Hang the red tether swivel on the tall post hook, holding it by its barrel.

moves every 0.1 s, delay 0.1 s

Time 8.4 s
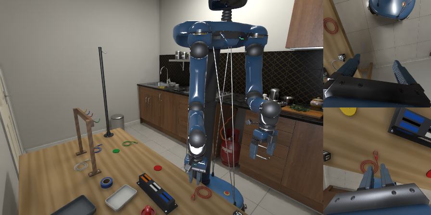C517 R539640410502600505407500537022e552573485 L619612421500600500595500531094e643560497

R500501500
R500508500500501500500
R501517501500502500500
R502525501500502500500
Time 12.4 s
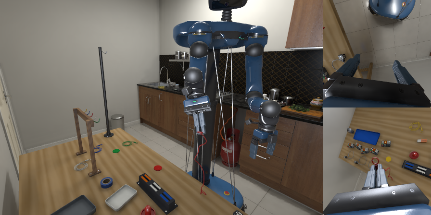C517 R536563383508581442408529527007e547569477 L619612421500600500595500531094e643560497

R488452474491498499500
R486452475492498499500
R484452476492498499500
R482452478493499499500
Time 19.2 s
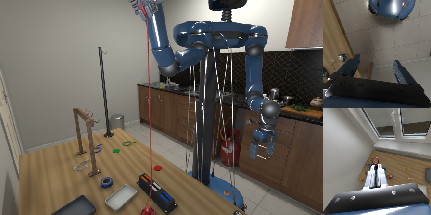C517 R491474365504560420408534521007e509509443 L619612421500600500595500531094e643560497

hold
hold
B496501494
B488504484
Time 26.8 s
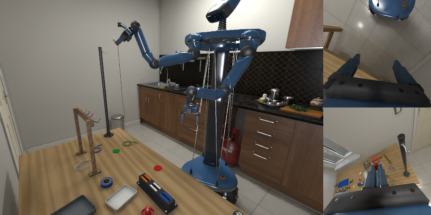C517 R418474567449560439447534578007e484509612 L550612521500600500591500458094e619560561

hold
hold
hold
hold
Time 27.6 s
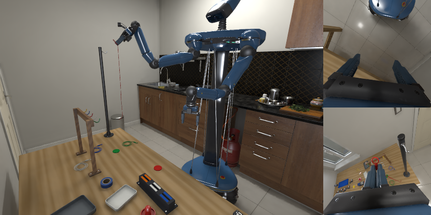C517 R418474567449560439447534578007e484509612 L550612521500600500591500458094e619560561

hold
hold
hold
hold
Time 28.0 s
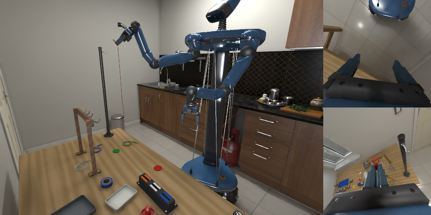C517 R418474567449560439447534578007e484509612 L550612521500600500591500458094e619560561

R493502506501501497500
R485506512502502493500
R479510517502503489500
R476512521503504487500
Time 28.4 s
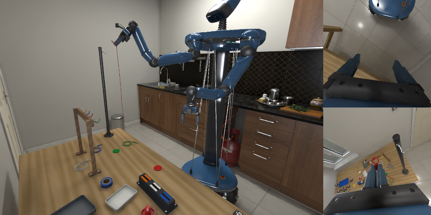C517 R413476570452565441451536580007e483506614 L550612521500600500591500458094e619560561

R477512522503505488500
R481511520502505490500
R486510517502504491500
R490508513502503493500
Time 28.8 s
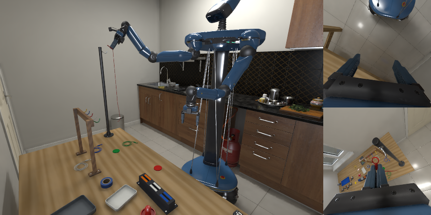C517 R404481580461575446464541584007e481496619 L550612521500600500591500458094e619560561

R492507510501503495500
R494506509501503496500
R497503505
R499500501500500499500
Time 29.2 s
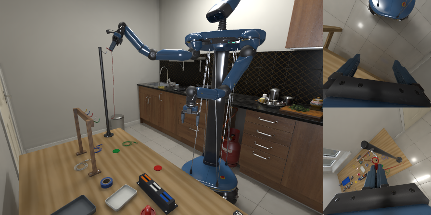C517 R401484584466579449471542586007e480491621 L550612521500600500591500458094e619560561

R500500500
hold
hold
R501499500
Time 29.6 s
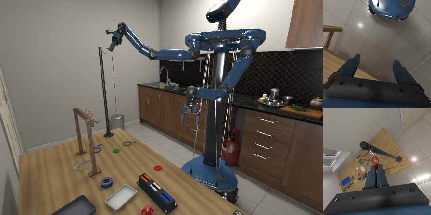C517 R400484584466579449471542586007e480490622 L550612521500600500591500458094e619560561

R501499500
R501499500
hold
hold
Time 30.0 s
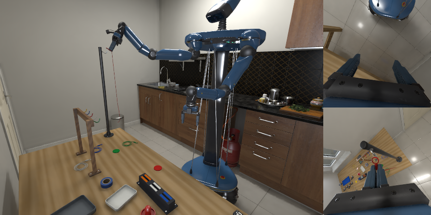C517 R401484584466579449471542586007e480490622 L550612521500600500591500458094e619560561

hold
hold
hold
hold
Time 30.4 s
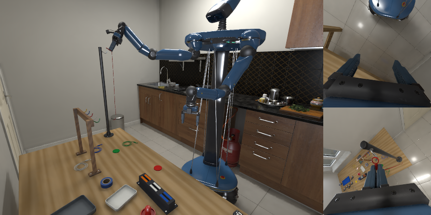C517 R401484584466579449471542586007e480490622 L550612521500600500591500458094e619560561

hold
hold
hold
hold
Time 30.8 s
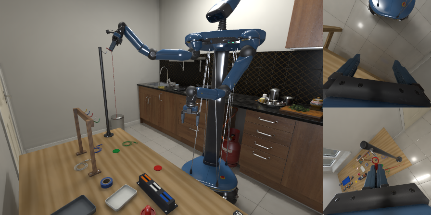C517 R401484584466579449471542586007e480490622 L550612521500600500591500458094e619560561

hold
hold
hold
hold
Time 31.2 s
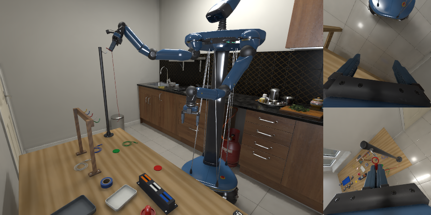C517 R401484584466579449471542586007e480490622 L550612521500600500591500458094e619560561

hold
hold
hold
hold
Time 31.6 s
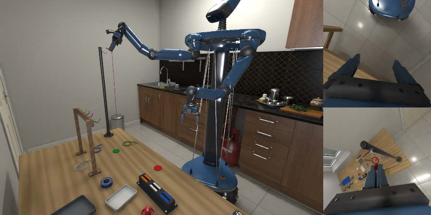C517 R401484584466579449471542586007e480490622 L550612521500600500591500458094e619560561

hold
hold
hold
hold
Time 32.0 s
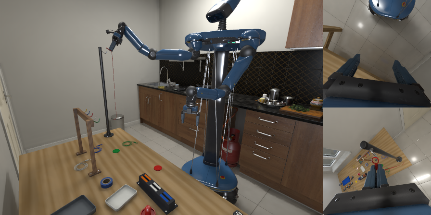C517 R401484584466579449471542586007e480490622 L550612521500600500591500458094e619560561

hold
hold
hold
hold
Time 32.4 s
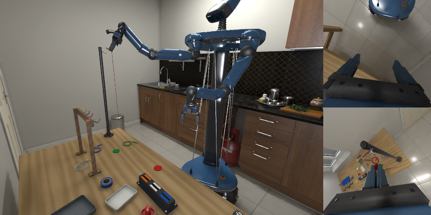C517 R401484584466579449471542586007e480490622 L550612521500600500591500458094e619560561

hold
hold
hold
hold
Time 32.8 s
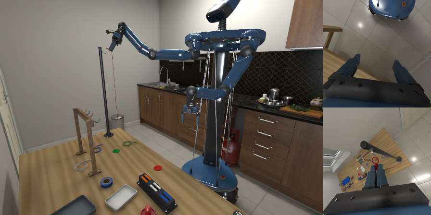C517 R401484584466579449471542586007e480490622 L550612521500600500591500458094e619560561

hold
hold
hold
hold
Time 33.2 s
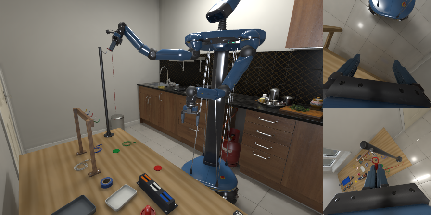C517 R401484584466579449471542586007e480490622 L550612521500600500591500458094e619560561

hold
hold
hold
hold
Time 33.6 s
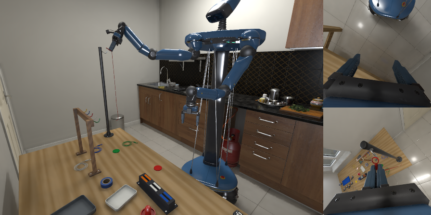C517 R401484584466579449471542586007e480490622 L550612521500600500591500458094e619560561

hold
hold
hold
hold
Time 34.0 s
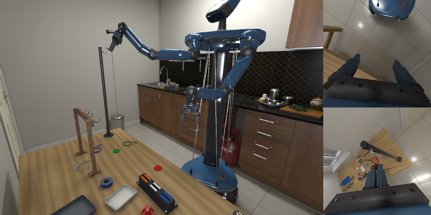C517 R401484584466579449471542586007e480490622 L550612521500600500591500458094e619560561

hold
hold
hold
hold
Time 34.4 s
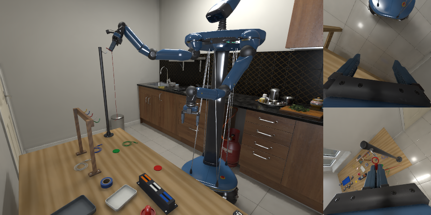C517 R401484584466579449471542586007e480490622 L550612521500600500591500458094e619560561

R500504498
R500509496
R500510495
R500508495
